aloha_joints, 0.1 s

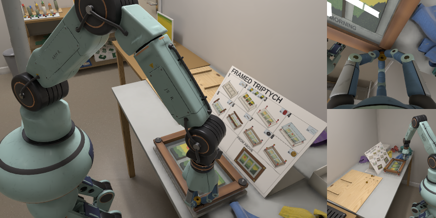R joints 51 37 99 10 39 37, 310 -407 876, 0 0 -100, -10 -100 0, 15, tips 0 -14 146, 14 8 146, -14 9 146. Torso joints 275. Base. Camera 63 -712 1478, 34 73 -59, 91 -42 -1
[0.888, 0.648, 1.729, 0.173, 0.680, 0.650, 0.11, 0.000, -0.014, 0.146, 0.014, 0.008, 0.146, -0.014, 0.009, 0.146, 0.275, 0.000, 0.000, 0.000]

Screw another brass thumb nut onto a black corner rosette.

[0.889, 0.652, 1.722, 0.181, 0.685, 1.123, 0.01, 0.000, -0.003, 0.140, -0.004, 0.001, 0.137, 0.001, -0.001, 0.137, 0.275, 0.000, 0.000, 0.000]
